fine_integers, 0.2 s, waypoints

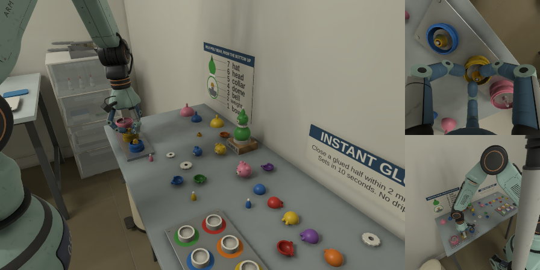R 277 309 839, 1 -7 -100, -25 96 -7, 26, tips 0 -21 133, 19 11 133, -18 11 132. Base. Camera 145 -501 1239, 38 79 -47, 89 -45 -4
27677,30883,83948,-4012,31090,-1164,2643,0,-2128,13286,1854,1080,13254,-1802,1062,13247,0,0,0

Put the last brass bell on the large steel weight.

27677,30883,84048,-4012,31091,-1166,2691,0,-2150,13295,1895,1119,13255,-1831,1093,13266,-4,0,0
